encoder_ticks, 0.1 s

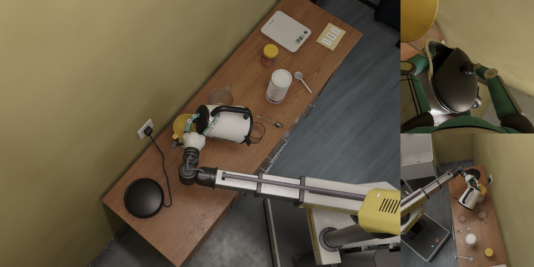R joints -75 128 131 -81 -89 90, 467 616 316, 96 -24 -16, 16 -4 99, 92, tips 0 -71 145, 2 5 146, -77 38 144. Torso joints 677. Camera -104 641 1721, 34 -2 -94, -10 -99 -2
1195,128,131,1130,1033,3069,92,0,-71,145,2,5,146,-77,38,144,677

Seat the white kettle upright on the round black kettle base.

1164,126,129,1110,1014,3071,76,0,-26,142,-29,-17,113,-19,11,147,677
